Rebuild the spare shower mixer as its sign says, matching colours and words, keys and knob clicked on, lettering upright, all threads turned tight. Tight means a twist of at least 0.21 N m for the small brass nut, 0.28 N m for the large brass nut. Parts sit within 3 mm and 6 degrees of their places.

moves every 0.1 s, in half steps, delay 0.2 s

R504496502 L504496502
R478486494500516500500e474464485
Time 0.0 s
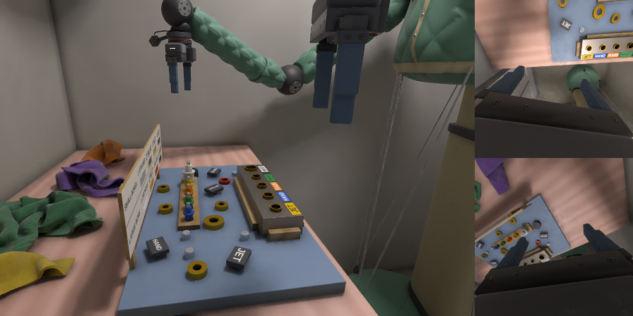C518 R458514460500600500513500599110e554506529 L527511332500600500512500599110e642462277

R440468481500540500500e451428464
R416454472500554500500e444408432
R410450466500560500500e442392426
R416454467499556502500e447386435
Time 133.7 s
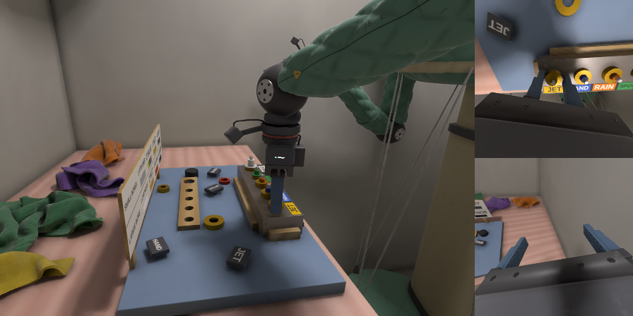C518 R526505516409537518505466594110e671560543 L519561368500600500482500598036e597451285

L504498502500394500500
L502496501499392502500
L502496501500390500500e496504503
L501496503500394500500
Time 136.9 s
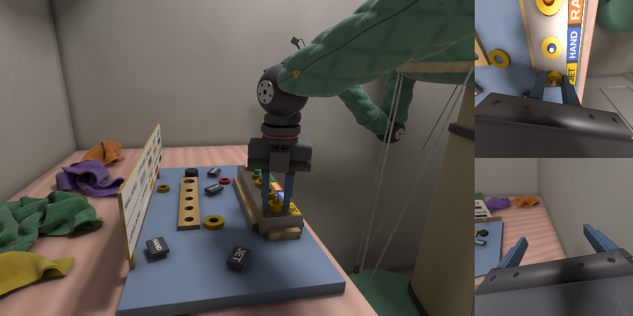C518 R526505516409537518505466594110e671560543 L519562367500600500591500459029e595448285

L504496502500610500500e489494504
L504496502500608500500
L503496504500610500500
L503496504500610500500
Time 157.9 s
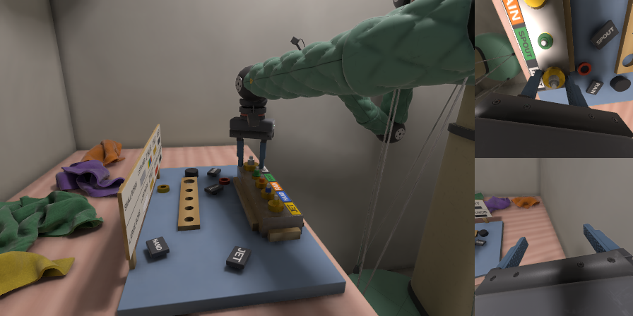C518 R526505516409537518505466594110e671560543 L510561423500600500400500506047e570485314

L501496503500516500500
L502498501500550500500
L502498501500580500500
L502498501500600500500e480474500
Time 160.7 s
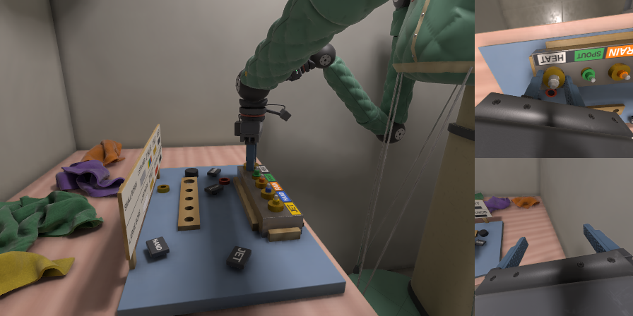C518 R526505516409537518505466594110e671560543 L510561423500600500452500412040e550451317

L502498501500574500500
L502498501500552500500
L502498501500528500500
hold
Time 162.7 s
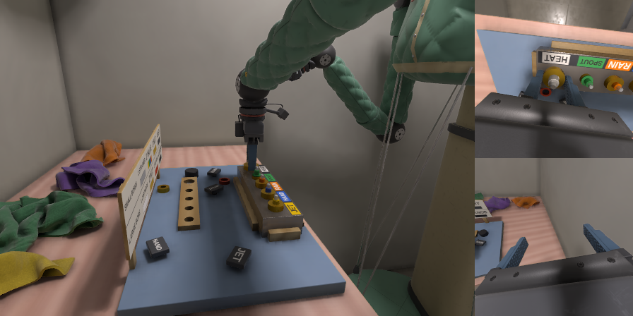C518 R526505516409537518505466594110e671560543 L510561423500600500498500400041e552454316

L502498501500558500500
L502498501500546500500
L502498501500532500500
L502498501500520500500
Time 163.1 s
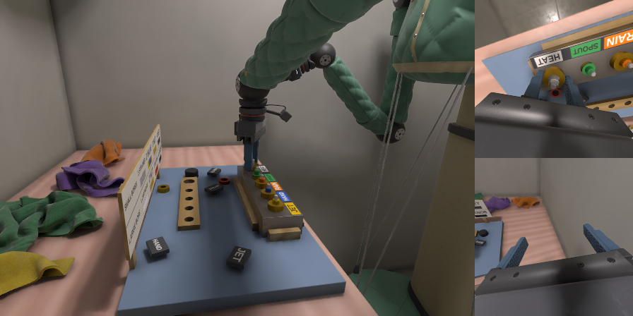C518 R526505516409537518505466594110e671560543 L510561423500600500458500409041e550452317

hold
hold
L502498501499504502510
L502498501499504502507
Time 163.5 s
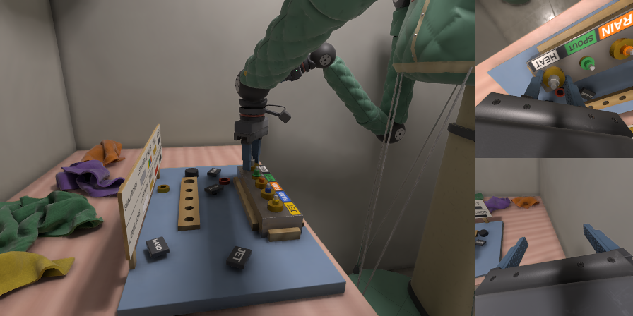C518 R526505516409537518505466594110e671560543 L510561423500600500450500414041e550452317

hold
hold
L503494504500502500500
L503480504e495488502
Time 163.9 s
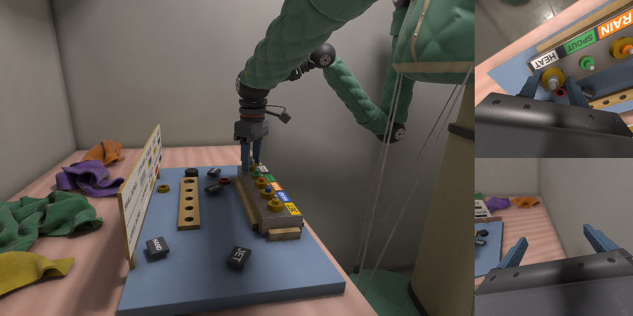C518 R526505516409537518505466594110e671560543 L510562423500600500449500414048e550452317

L503462504
L497442501500494500500
L490436498499482497500
L472450494496452494500
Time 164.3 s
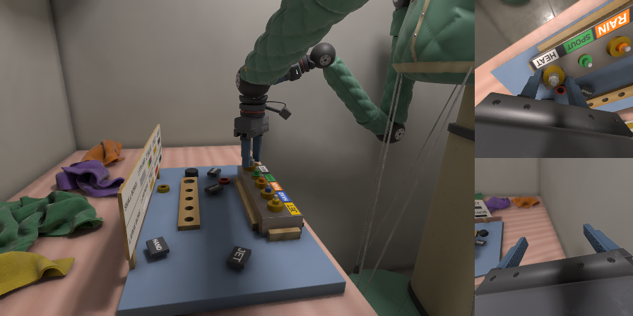C518 R526505516409537518505466594110e671560543 L509555423500600500449500414048e550448316

L456472490496422489500e488498512
L450490490499402488500e490508513
L448498489500394487497e497516507
L450504488502390486500e499520506
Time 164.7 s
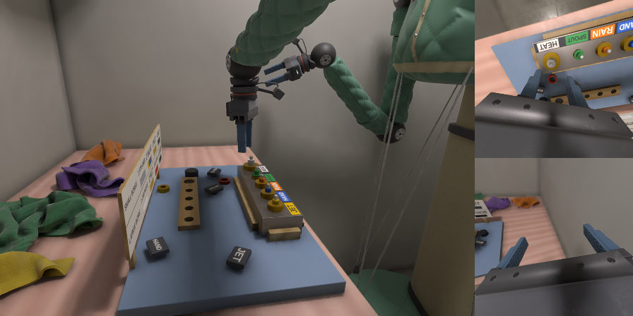C518 R526505516409537518505466594110e671560543 L501548421507600500499501400048e550447316

L452506489505390489500e504520502
L452508489507390490500e512522493
L451508490511392492500e516522490
L451510490511392494500e516520490
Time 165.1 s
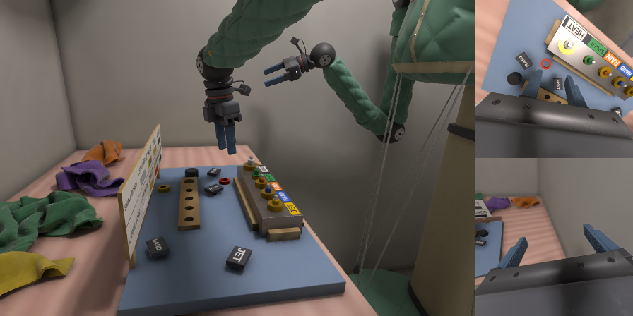C518 R526505516409537518505466594110e671560543 L490550418512599512573500431045e552451315

L451512490512390497500e519520487
L455512492513396500500e519520487
L458514491513400501500e516518490
L460514492512404503500e511518494
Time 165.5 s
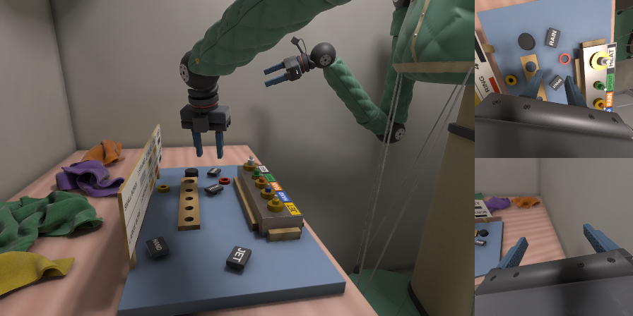C518 R526505516409537518505466594110e671560543 L480552416501597526600500494045e556454312

L462510491510412507500
L466510493510414507500
L468514494507416508500
L466514493507418510500
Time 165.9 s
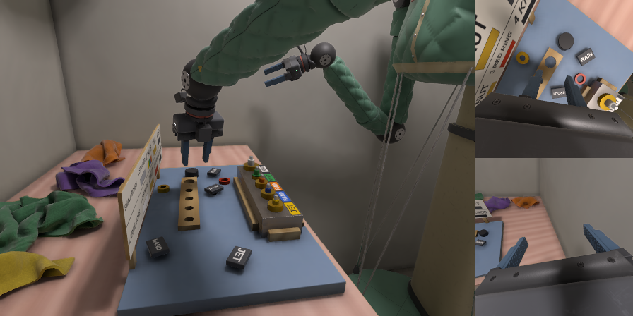C518 R526505516409537518505466594110e671560543 L470556414477594526575500566045e559458310

L466514493504416511500e492538523
L467516495504416511500e482542534
L467516495502418510500
L466522493500432509500
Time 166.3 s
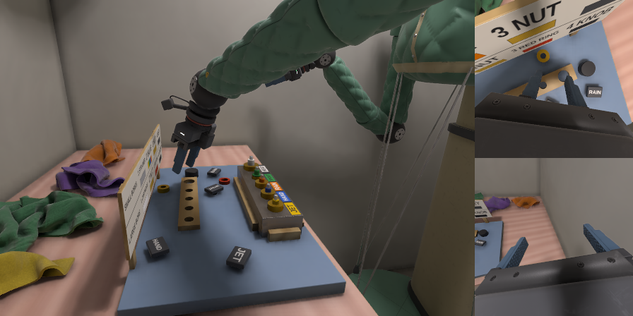C518 R526505516409537518505466594110e671560543 L463560412460591512530500596045e558466314

L468524494498450508500
L481516498500472504500
L494504499
hold
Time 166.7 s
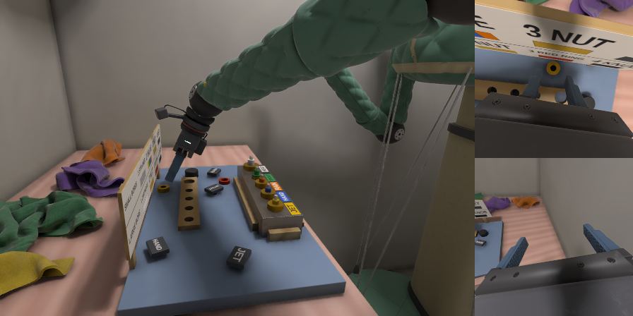C518 R526506516409537518505466594110e671560543 L455565411454588493484500599045e555474321

hold
hold
hold
L495510502
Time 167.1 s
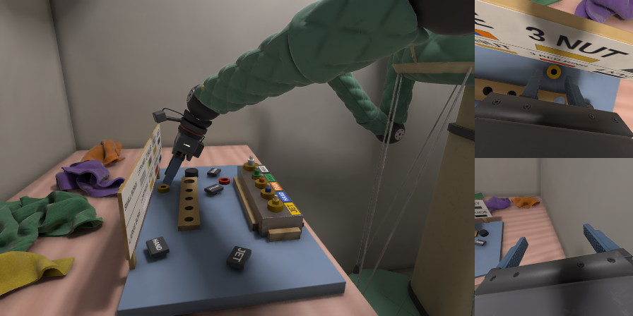C518 R526505516409537518505466594110e671560543 L455565410454588493483499599045e555474321

L489522499
L487526499
L489524499500500500478e488510521
L495514502
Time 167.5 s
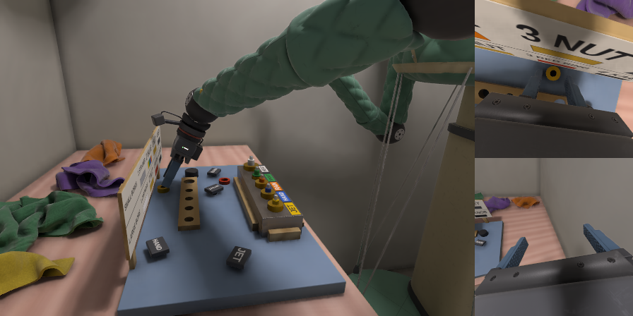C518 R526505516409537518505466594110e671560543 L453570410454588493483500599045e554476323

hold
hold
L504492500
L513480501499498502493
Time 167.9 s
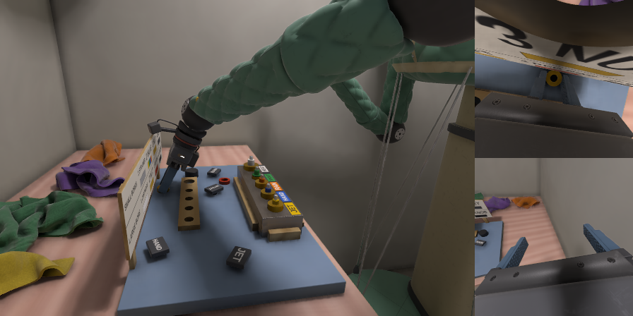C518 R526505516409537518505466594110e671560543 L452572410454588493484499599029e553476324

L528466502499492502500
L558452503500474500500
L590442500498454499500e511498485
L609440498498442499500e512502488
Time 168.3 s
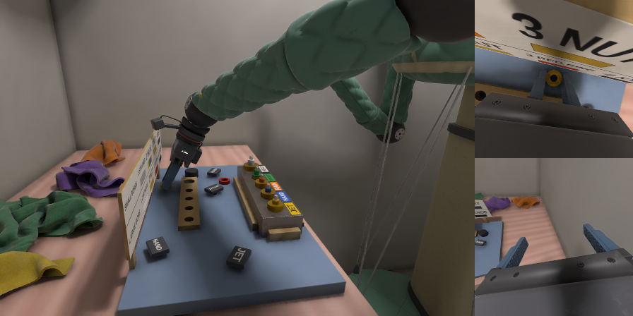C518 R526505516409537518505466594110e671560543 L456567410454588490478499598029e556475321

L616442497500434500500e513508491
L622450493500432500500e514512493
L623458492498432499500e515518496
L627464493499432497500e516524499
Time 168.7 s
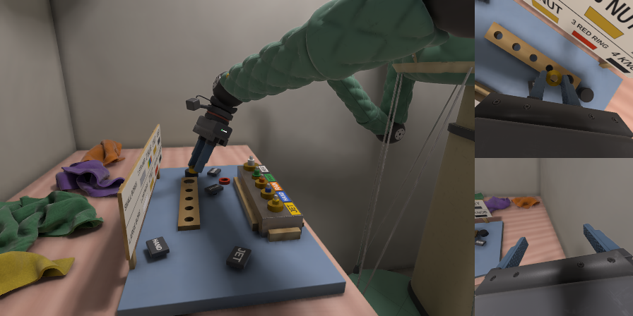C518 R526505516409537518505466594110e671560543 L482554409464588470435499576029e560476317

L622474495498438499500e518528500
L602492495498452499500e519526498
L572506496498472499500e516520499
L540508499498488499500
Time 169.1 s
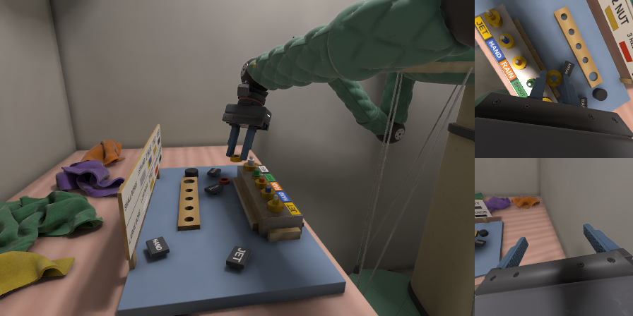C518 R526505516409537518505466594110e671560543 L507550407480588457409499540029e564480316

L515504501500496500500
hold
hold
hold
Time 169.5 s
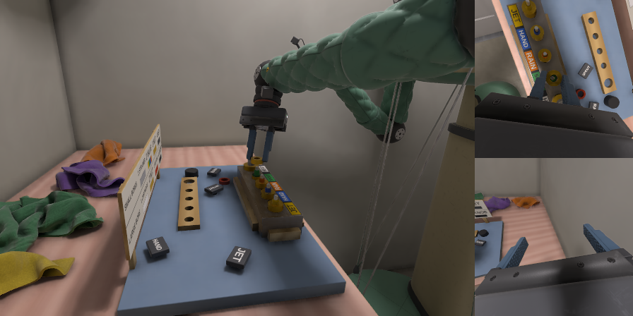C518 R526505516409537518505466594110e671560543 L512551407483588456406500535029e566482315

L503504504
L503512504
L503522504
L502528501
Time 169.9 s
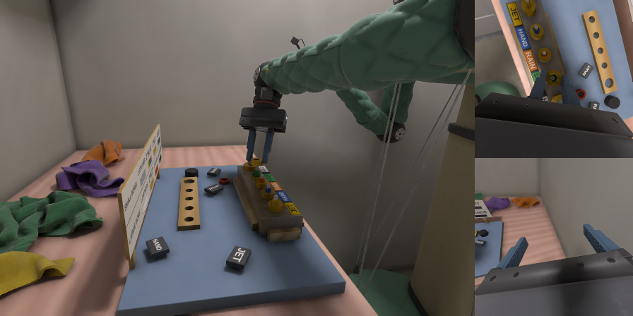C518 R526505516409537518505466594110e671560543 L512553407483588456406500535029e566483316

L502524501
L502514501
L504506502
hold
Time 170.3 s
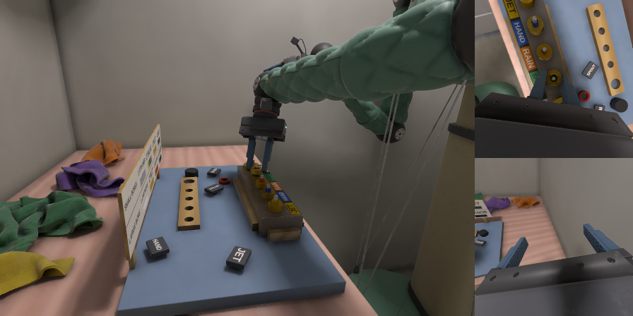C518 R526505516409537518505466594110e671560543 L512559407483588456406500535029e567485317

hold
hold
L502502501
L502506501
hold
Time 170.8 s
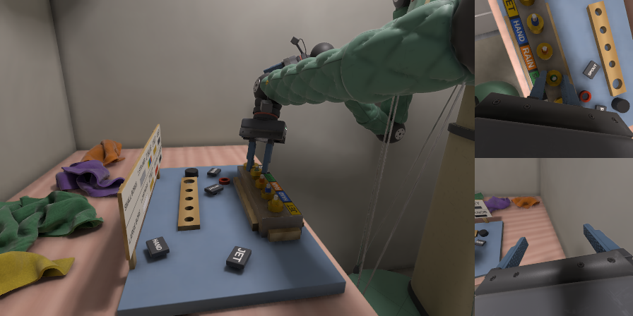C518 R526505516409537518505466594110e671560543 L512560407483588456406500535029e567485317

hold
L502498501500500500510
L502496501501498498507
L501496503505496498500
L501496503515494496500e505492489
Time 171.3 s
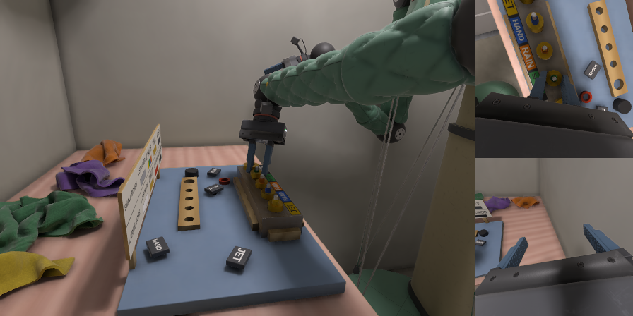C518 R526505516409537518505466594110e671560543 L512560407483588456406500535033e567486317

L504498502528488491500
L504498502541482488500
L504500502550478488500
L503498504552474489500
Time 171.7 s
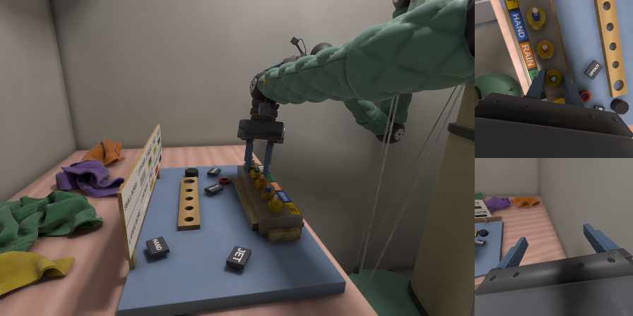C518 R526505516409537518505466594110e671560543 L512560407492596473404500527036e572484311

L503498504536462495500e535492472
L500498504518450500500
L502500505506456501500
L501498503502470501486
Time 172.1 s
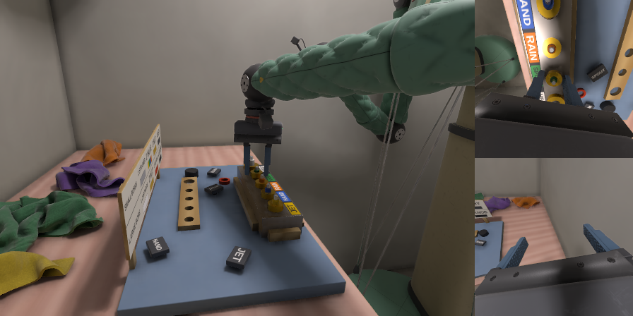C518 R526505516409537518505466594110e671560543 L512560408500600499400500499036e580482305

L502498501500494500500
L503496499500520500500
L503498499500554500500
L503498499500584500500e483478499
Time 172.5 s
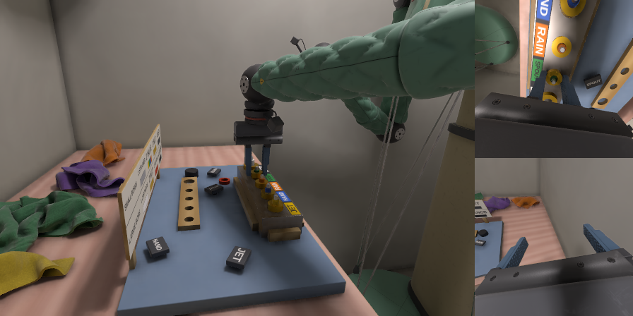C518 R526505516409537518505466594110e671560543 L512561408500600500401500489029e581483304

L503498499500600500500
L502498501500612500500
L500498500500616500500
L500498500500614500500e481478502
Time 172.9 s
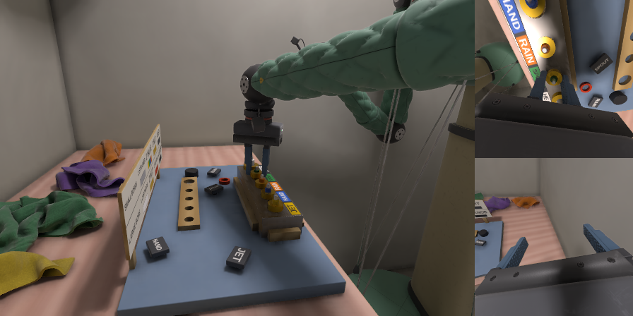C518 R526505516409537518505466594110e671560543 L512561408500600500414500550029e578478304

L500498500500618500500
L500498500499618502500
L500498500499616502500
L499498502500616500500e481478502
